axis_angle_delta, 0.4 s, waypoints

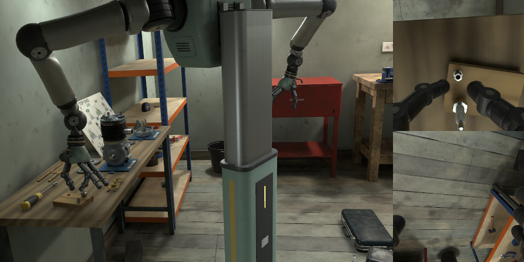R 94 -634 202, 26 5 -96, 62 76 21, 117, tips 0 -68 145, 23 67 147, 0 67 147, -23 67 147. L 332 424 82, -8 18 -98, 90 43 0, 18, tips 0 18 145, 23 -102 129, 0 -17 146, -23 -103 129. Base. Camera -784 1034 596, 64 -72 -27, -76 -65 -5

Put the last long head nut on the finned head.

right position: 0.0 0.0 0.0; gripper: 11.8; thumb: 0.0 -0.1 0.0; index: 0.0 -0.1 0.0; middle: 0.0 0.0 0.0; ring: 0.0 -0.1 0.0
left position: 0.0 0.0 -4.5; gripper: 1.7; thumb: 0.0 0.0 0.0; index: 0.0 0.0 0.0; middle: 0.0 0.0 0.0; ring: 0.0 0.0 0.0
base: 0.0 0.0 0.0
